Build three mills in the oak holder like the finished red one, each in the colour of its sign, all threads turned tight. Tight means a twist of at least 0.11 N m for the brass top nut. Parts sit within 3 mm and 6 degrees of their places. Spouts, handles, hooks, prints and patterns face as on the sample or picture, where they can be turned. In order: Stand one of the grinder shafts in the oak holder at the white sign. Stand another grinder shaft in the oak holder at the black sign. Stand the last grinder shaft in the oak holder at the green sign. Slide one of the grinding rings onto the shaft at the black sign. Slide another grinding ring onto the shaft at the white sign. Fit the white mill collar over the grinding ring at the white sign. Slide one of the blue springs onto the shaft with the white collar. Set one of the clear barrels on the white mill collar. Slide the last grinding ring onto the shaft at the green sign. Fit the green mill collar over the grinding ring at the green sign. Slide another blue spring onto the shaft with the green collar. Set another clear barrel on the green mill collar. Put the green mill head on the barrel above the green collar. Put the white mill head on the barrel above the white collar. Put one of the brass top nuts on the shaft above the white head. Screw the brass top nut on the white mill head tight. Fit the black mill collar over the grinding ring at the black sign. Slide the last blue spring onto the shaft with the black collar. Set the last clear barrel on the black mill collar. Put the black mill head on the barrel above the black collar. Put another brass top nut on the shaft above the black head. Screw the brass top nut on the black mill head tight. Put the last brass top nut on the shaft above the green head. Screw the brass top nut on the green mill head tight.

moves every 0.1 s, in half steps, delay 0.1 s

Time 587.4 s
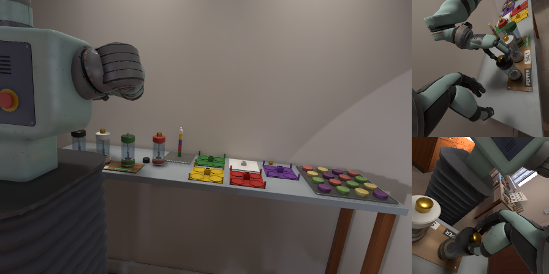C514 R370558491500600500468500405027t512520605i521560605m506559605e432512471 L333548493500600500428500431032t513483604i520438605m506438605e263474437

R502498500t500503500i499497500m500497500
Rt500505500i499495500m500494500
Rt500505500i500495500
Rt500505500i500495500m500494500
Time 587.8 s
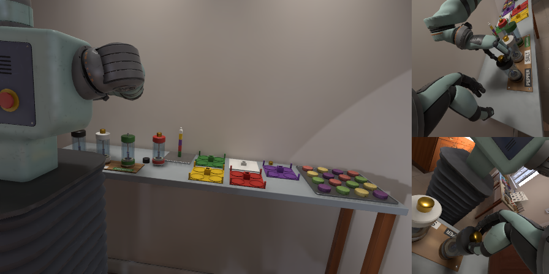C514 R370558492500600500468500405023t512522605i520557605m506557606e432512471 L333548493500600500428500431032t513483604i520438605m506438605e263474437

Rt500504500i500495500m500494500
Rt500499500i500494500m500499500
Rt500504499i500498500m499498499
R502498498500504500500t501510497i499497498m499496497
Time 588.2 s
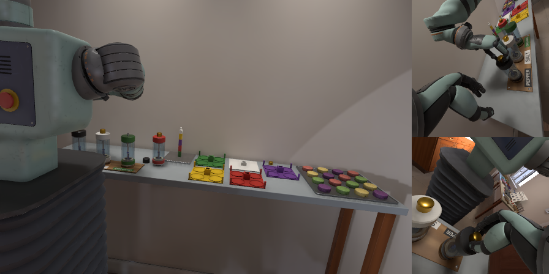C514 R370558491500600500468500405017t512523605i520553606m506553606e432512471 L333548493500600500428500431032t513483604i520438605m506438605e263474437

R502498498500528500500t501513496i499497498m499495497
R504498497500558500500t501510497m500496498
R504498497500580502500t501510498i499495499m500494499
R504498497500592502500t501511497m500493498
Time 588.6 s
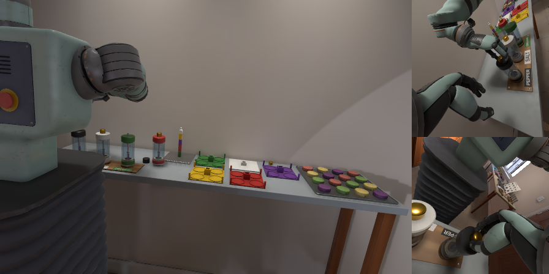C514 R369559492501600500448501415015t512525604i520553605m505553605e439514472 L333549493500600500428500431032t513483604i520438605m506438605e263474437

R504498497500598500500t502512497i499494499
R502498498500600500500t502513496i499494498m500493497
R502498500500598502500
R502498498500598502500
